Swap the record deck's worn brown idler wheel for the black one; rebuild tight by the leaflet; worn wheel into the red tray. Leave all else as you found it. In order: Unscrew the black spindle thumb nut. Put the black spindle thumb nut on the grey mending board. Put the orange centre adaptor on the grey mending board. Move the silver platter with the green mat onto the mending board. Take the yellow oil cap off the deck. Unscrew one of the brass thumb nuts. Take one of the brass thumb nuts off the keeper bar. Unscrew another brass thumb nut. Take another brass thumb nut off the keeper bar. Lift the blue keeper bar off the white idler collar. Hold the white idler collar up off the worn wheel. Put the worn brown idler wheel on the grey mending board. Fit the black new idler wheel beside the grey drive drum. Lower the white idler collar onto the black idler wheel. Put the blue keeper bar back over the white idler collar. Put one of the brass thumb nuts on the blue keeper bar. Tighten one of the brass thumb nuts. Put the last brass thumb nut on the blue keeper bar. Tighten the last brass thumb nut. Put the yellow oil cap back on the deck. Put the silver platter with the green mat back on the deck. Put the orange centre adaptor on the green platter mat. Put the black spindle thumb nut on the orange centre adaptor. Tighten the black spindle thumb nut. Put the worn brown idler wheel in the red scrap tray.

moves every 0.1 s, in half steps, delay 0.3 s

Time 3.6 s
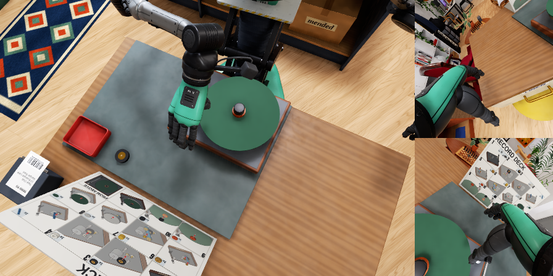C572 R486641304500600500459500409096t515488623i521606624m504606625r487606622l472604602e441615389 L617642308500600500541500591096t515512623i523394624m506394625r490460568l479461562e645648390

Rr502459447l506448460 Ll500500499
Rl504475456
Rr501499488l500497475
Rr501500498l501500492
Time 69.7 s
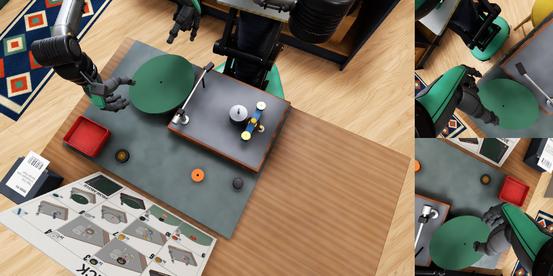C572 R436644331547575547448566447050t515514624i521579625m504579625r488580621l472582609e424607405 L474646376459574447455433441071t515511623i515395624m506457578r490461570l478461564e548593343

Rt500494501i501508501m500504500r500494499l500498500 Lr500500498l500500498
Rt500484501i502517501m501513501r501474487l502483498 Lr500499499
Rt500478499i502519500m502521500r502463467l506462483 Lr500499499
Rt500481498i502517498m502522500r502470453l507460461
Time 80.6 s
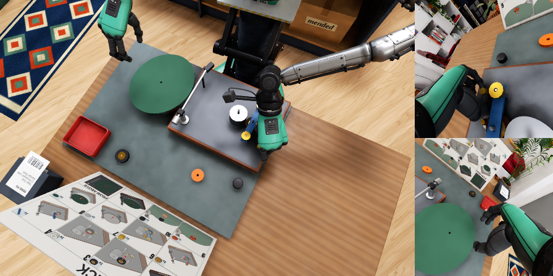C572 R441635360500600499452499412050t515514624i524579625m506579625r490540566l478539560e410607454 L529675299500600493490507599004t518467607i519441609m506455562r490457556l478459550e605595336

Lt499510500i498490499m500501504r500502503l501502502
Lt499513502i498489499m500502507r500503504l500502505
Lt499512502i499493499m500501508r500502506l500501504
Lt499508501m500500506l500501506
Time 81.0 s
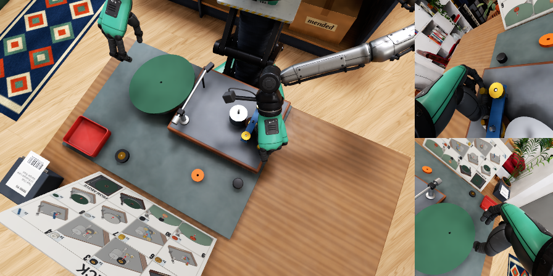C572 R441635360500600499452499412050t515514624i524579625m506579625r490540566l478539560e410607454 L529675299500600493490507599007t518469606i519439608m506455562r490457556l478459551e605595336

L500490504i500501500m500500505
L500472504r500500502
L498448504500502500500t500505501r500500502l501500502
L498432504500504500500r500500502
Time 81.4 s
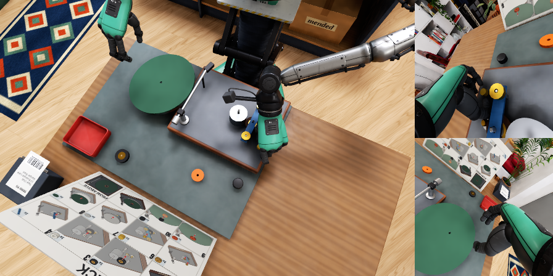C572 R441635360500600500452499412050t515514624i524579625m506579625r490540566l478539560e410607454 L529675298500600493490507599020t517478606i517430607m506456571r490460562l478461556e605595336

L494428504500520500500t501495500r500500502
L488434508502544500500t501493499
L480444511504562500500
L478456511506568498500t500497500e545494523
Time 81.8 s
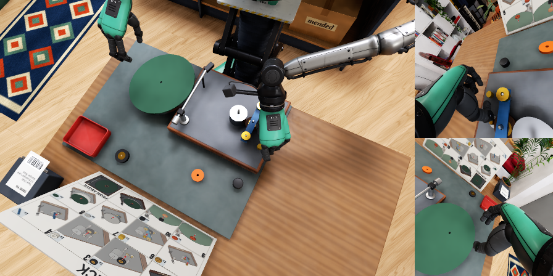C572 R441635361500600499452499412050t515514624i524579625m506579625r490540566l478539560e410607454 L528664299500600493493507600024t516483607i517431607m506457574r490460565l479461560e609590339

L478464513506570498500e533496519
L476468511504570498500
L478474511504564498500
L484480509502554498500
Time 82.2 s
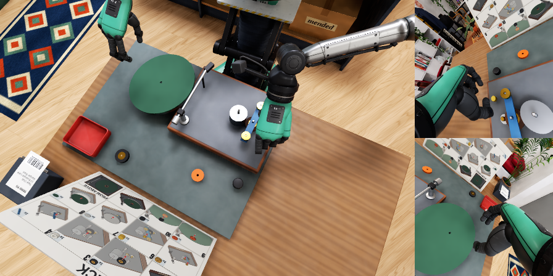C572 R441635360500600499452499412050t515514624i524579625m506579625r490540566l478539560e410607454 L525654301499600496530504595018t517476606i517431607m506457574r490460566l479461560e616589342

L490486504502536500500
L494492502
L498498500500504500500
hold
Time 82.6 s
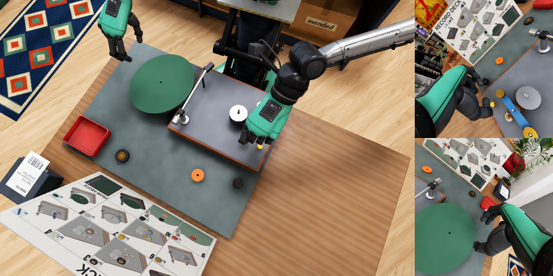C572 R441635360500600499452499412050t515514624i524579625m506579625r490540566l478539560e410607454 L521649304501600499571500571017t517475607i517431607m506457574r490460566l479461560e620590344

hold
Lt500501501i500499502m500500501
Lt501506508i500492511m499499512
Lt501518516i501478517m499487534
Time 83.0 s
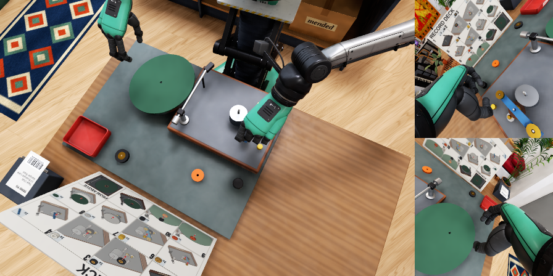C572 R441635360500600499452499412050t515514624i524579625m506579625r490540566l478539560e410607454 L520648304500600500574500568017t517475607i517431607m506457574r490460566l479461560e620590344

Lt501529515i503470513m499456547
Lt498529507i505477505m501442536
Lt498518501i505488500
Lt497508499i504495499m501476501
hold
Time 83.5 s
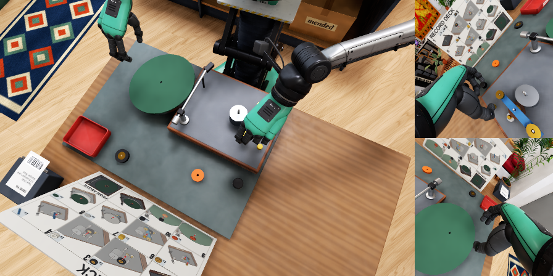C572 R441635360500600499452499412050t515514624i524579625m506579625r490540566l478539560e410607454 L520648304500600500574500568068t518499624i519402625m505430619r490460566l479461560e620590344

hold
L498506502t500498500i500502500m500503500
L496514504t500493501i500507500m500509500
L496518504t500488501i500510500m500513500
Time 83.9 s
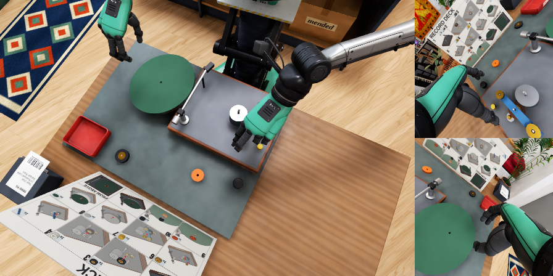C572 R441635360500600499452499412050t515514624i524579625m506579625r490540566l478539560e410607454 L520648304500600500573500568096t515512623i523396625m506395625r490460566l479461560e620590344

L496516502t500485501m500512500
L496516502t500487500i500509499m500512500
L494516504t500488500i500511500m500512500
L494516504t500487500i500512500m500512500
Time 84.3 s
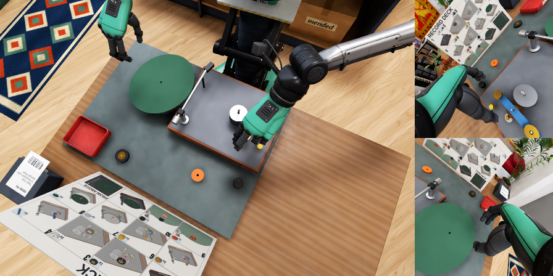C572 R441635360500600499452499412050t515514624i524579625m506579625r490540566l478539560e410607454 L519651304500600500574500568081t515502624i523407626m506405625r490460566l479461560e619591343

L494516502502500502500t500488500i500512500m500512500
L496518502t500495500i500502500m500502500
L496516502t502478495i499511498m500510497r500500498l500499498
L498518502t500499500i500504500m500502500r500500501l500499500
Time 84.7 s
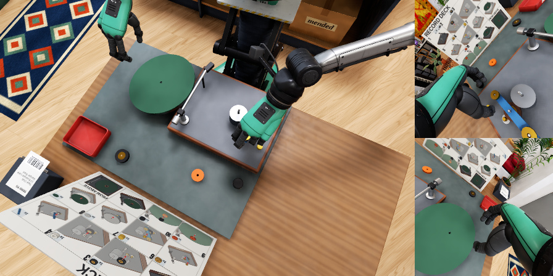C572 R441635360500600499452499412050t515514624i524579625m506579625r490540566l478539560e410607454 L518654305500600500573500568051t515486625i523419625m506421625r490460566l479461560e618592342

L498518502t500492498i500506499m500506499r500499500l500500499
L500520502t499508502i501498501m500498502r500500501l500500501e496500498
L500518500
L500520500
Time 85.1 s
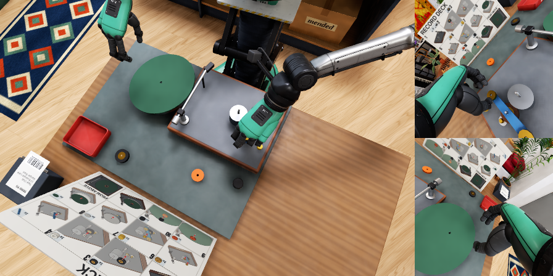C572 R441635360500600499452499412050t515514624i524579625m506579625r490540566l478539560e410607454 L518658305500600501574500568028t516471623i523428625m506429624r490460565l479461559e618593342

L500518500
L500512500
hold
hold
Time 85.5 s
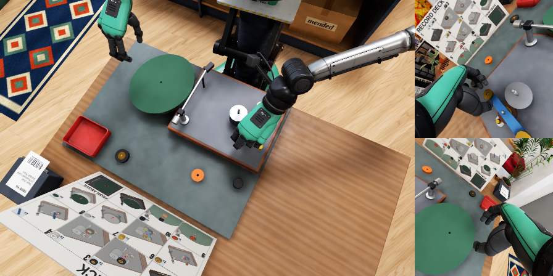C572 R441635360500600499452499412050t515514624i524579625m506579625r490540566l478539560e410607454 L517662305500600501574500568037t515479624i524427625m506427626r490460566l478461560e617593341

hold
Lt500494500i500505500m500506500
hold
Lt500494500i500506500m500506500
Lt500495500i500506500m500506500
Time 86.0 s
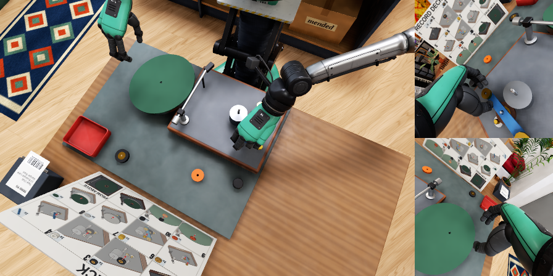C572 R441635360500600499452499412050t515514624i524579625m506579625r490540566l478539560e410607454 L517663305500600501573500568035t515478625i524428626m506428626r490460566l478461560e617594341

Lt500495500i500506500m500506500
Lt500498500i500506500m500506500
Lt500501500i500506500
Lt501488497i499506498m500506497r500500499l501500499
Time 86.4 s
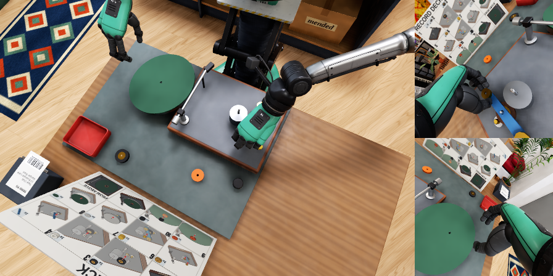C572 R441635360500600499452499412050t515514624i524579625m506579625r490540566l478539560e410607454 L517663305500600501573500568021t515472625i524436626m506436626r490460566l478461560e617594341

Lt502476492i498510496m500510495r500500497l501500497
Lt504467486i497514494m499514492
L502500500500478498500r500500497l501500497
L500498500500440498500t504469487i498515494m500514493r500500497
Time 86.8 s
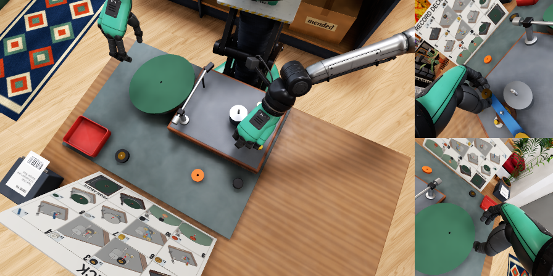C572 R441635360500600500452499412050t515514624i524579625m506579625r490540566l478539560e410607454 L517663305500600501573500568017t515471625i524438625m506439625r490460565l479461558e617594341

L498498500500406498500t502472489m501513494l500500498
L498496500500390500500t501478492i498513496m500511496r500500497l500500498
L498496500500386500500t502474490i497513496m499512495l500500498
L498498500500384500500t503471488i496514495m499514493r500499497l500499498
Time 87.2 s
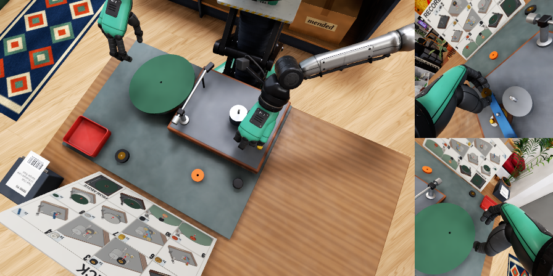C572 R441635361500600499452499412050t515514624i524579625m506579625r490540566l478539560e410607454 L518664305501600501544499590016t516469624i525438625m506439625r490460561l479461555e611592339

L498498500500384500500t504469487i496515494m500515493l500499498
L498498500502384500500r500499498l500499498
L500498500504384498500r500499498e404510495
L500500500504384498500l500499499e404496505
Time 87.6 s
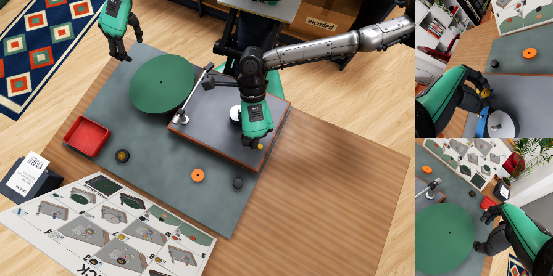C572 R441635361500600499452499412050t515514624i524579625m506579625r490540566l478539560e410607454 L518663305500600500465500594016t515469624i524438625m506439625r490459558l479460553e592591334

L498500500502384500500e408486513
L498498500502384500500r499498499e422500512
L500498500502382502500
L500500500502382502500
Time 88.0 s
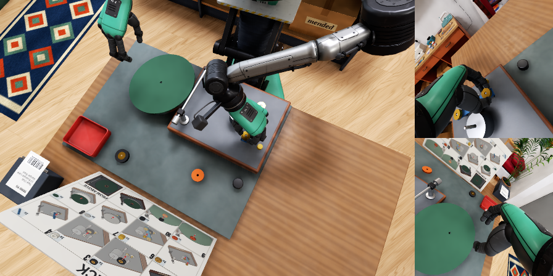C572 R441635360500600500452499412050t515514624i524579625m506579625r490540566l478539560e410607454 L518663305500600500407500538016t515469624i524438625m507439625r490458556l478459551e573591335

L500500500502384502500
L500500500502384502500
L500500500502384502500
L502500500502384502500e532518489
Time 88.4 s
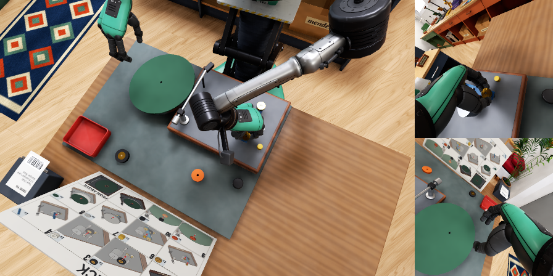C572 R441635360500600499452499412050t515514624i524579625m506579625r490540566l478539560e410607454 L517663305500600500410500457016t515469624i524438625m507439625r490457556l478458551e564597335

L502500500502384504500
L502500500502384504500
L502500498502382502500
L502500498502382502500
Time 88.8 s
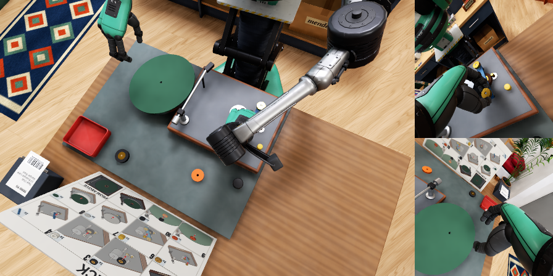C572 R441635360500600499452499412050t515514624i524579625m506579625r490540566l478539560e410607454 L517663305500600500470500405016t515469624i524438625m507439625r490457556l478458551e570602333

L502500498500384502500
L502500498500384504500
L502500498500382504500
L502500498500382504500e601466533
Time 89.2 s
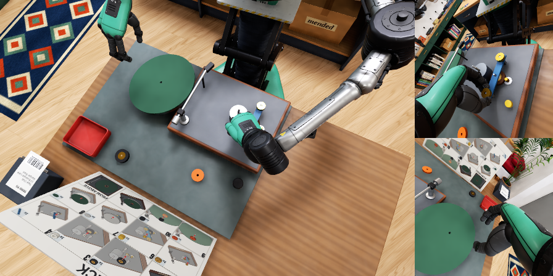C572 R441635361500600499452499412050t515514624i524579625m506579625r490540566l478539560e410607454 L517663305501600500550499413016t514469624i524438625m507439625r490457556l478458551e590601332

L500500498500402504500
L500498500498444504500
hold
hold
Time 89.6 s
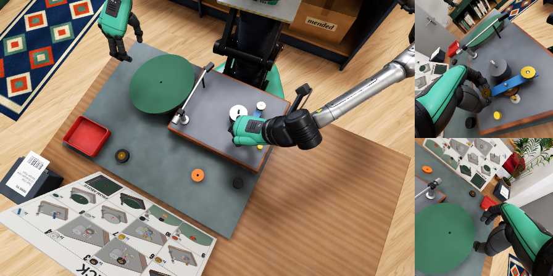C572 R441634361500600499452499412050t515514624i524579625m506579625r490540566l478539560e410607454 L517663305501600500597499474016t515469624i524437625m507439625r490457556l478458551e610595338

hold
L500500500500502500500t503481494i499510497m499509496
L500500498500504500500t500497499i500502499m500502499
L500498498500514500500t500501500i500499500m500499500
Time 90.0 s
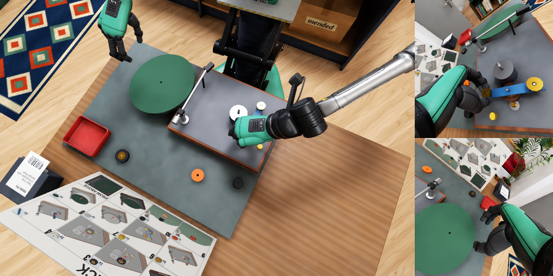C572 R441635360500600500452499412050t515514624i524579625m506579625r490540566l478539560e410607454 L517663305500600499598500483016t515469624i524437625m507439625r490457556l478458551e612594339

L500496500500526500500t500501500i499498500m500499500
L500496500500548500500t499501500i499498500m500498500
L500496500498570498500t499502500i499498500m500498500
L500498502498592498500t500507500i500494500m500492500r500502502l500501502
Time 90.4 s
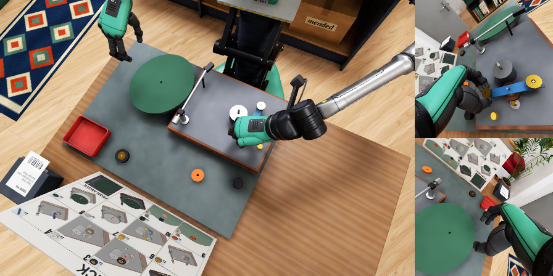C572 R441635360500600499452499412050t515514624i524579625m506579625r490540566l478539560e410607454 L517663305500600500596500473021t515472624i524435626m507437626r490457556l478458551e610595338

L500500502500606498500i500494500m500492499r500501504l500501503
L500500502500614498500t500504500i500497500m500495500r500503504l501503504
L500500502500616498500r500501506l501501505
L500500502500616498500t500499500m500501500r500501503
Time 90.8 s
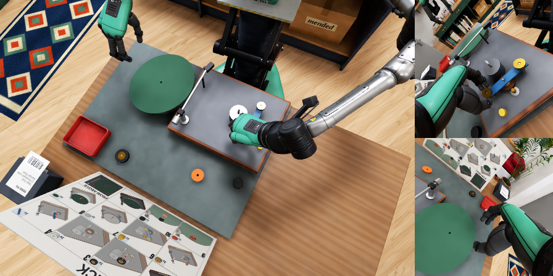C572 R441635360499600499452499412050t515514624i524579625m506579625r490540566l478539560e410607454 L518662305499600499563500423033t515477625i524430626m507430626r490458558l478459553e596600333

L498500502498616498500r500500502l500500503
L498500502498616498500r500500502
L500498500496616496500l500500502e430484514
L500498500496616496500r500500502e450464516
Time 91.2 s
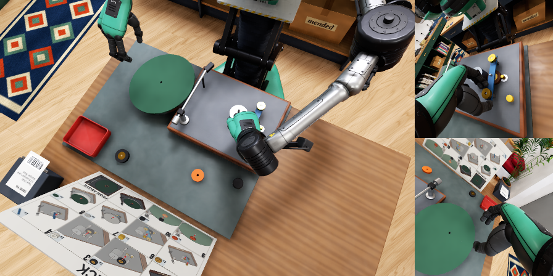C572 R441635360500600500452499412050t515514624i524579625m506579625r490540566l478539560e410607454 L517662305498600500486500401033t515477624i523429626m507429625r490460563l478461558e574603332

L500498500496618498500r500500502l501500501
L500498500496618498500
L500498500496616498500e512454508
L500498500496616498500
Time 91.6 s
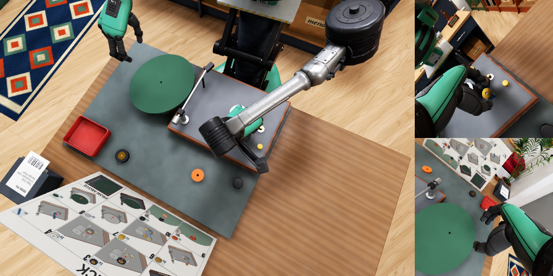C572 R441635360500600500452499412050t515514624i524579625m506579625r490540566l478539560e410607454 L517662305499600501418500443033t515477624i523429626m507429625r490460565l478461560e564598335

L500496500498616498500
L500498500498616498500
L500498500498616500500
L500498500498616500500
